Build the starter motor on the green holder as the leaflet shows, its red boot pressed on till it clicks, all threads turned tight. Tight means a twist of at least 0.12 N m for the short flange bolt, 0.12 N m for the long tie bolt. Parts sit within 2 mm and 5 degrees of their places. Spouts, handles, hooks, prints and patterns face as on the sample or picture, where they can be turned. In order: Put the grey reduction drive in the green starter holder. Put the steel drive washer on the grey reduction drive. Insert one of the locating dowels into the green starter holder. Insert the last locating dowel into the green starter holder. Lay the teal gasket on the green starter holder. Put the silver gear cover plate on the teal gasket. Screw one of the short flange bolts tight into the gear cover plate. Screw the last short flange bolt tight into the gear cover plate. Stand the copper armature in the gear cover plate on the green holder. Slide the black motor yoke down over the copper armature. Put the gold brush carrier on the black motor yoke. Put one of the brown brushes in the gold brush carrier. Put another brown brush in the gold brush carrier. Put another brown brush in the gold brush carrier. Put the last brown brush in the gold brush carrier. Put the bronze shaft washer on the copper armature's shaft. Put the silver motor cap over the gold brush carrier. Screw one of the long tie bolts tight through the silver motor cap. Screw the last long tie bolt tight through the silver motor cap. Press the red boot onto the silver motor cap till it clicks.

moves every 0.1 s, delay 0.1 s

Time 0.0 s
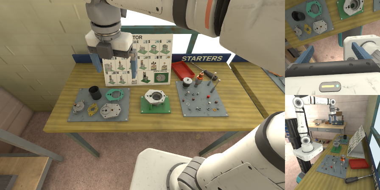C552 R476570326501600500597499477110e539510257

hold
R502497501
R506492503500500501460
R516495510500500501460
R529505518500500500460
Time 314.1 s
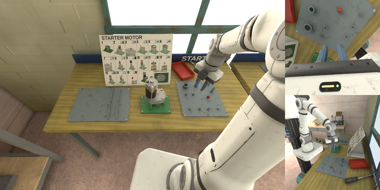C552 R575623356500600499558499419027e551514281

R544530511500496500500
R539530510500496499500
R532528508500495499500
R522525505501495499500
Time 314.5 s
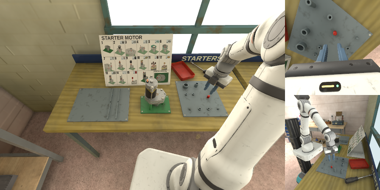C552 R592636359500600499564499423027e561520293

R513520503501496499500
R505512501
R501506501
R500502500500500500500
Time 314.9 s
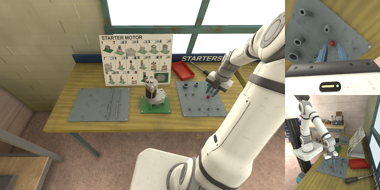C552 R595642360500600500566500425027e564522297

hold
hold
R500503500
R500507500
R500510500
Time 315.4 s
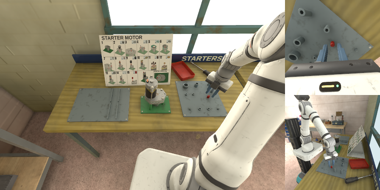C552 R596643360500600500566500425027e564523298

R500509500
R500507500
R500505500
hold
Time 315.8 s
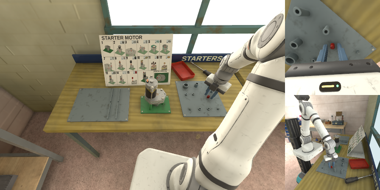C552 R595646360500600500566500425027e565524299

hold
R500500500500500500473
hold
hold
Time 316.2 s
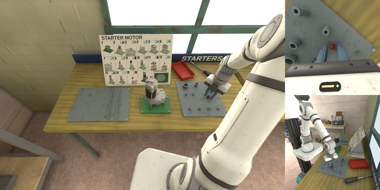C552 R595647360500600500566500425020e565524299

hold
hold
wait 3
R500497500
R499493499
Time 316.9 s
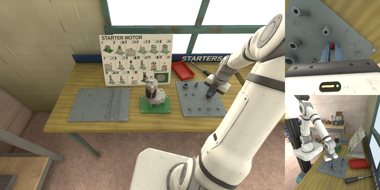C552 R595647360500600500566500425012e565524299

R494486499
R488481498
R477475497
R467470496
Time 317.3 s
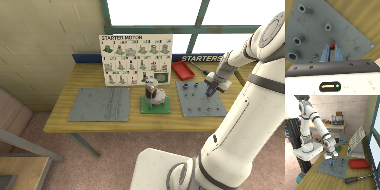C552 R592640360500600500566499425012e561520294

R460468494
R457469494
R456470494
R456471495
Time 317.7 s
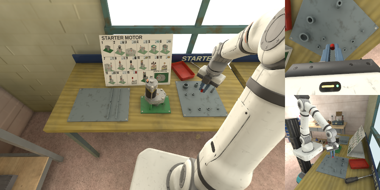C552 R575627358501600500566499425012e551514283

R456471494
R455472494
R454473494
R454474494
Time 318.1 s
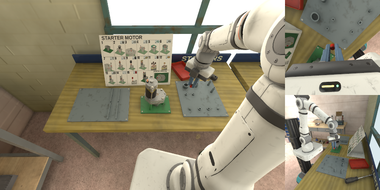C552 R556614355501600500566499425012e544512272

R454474494
R454474495
R454475495
R453477494
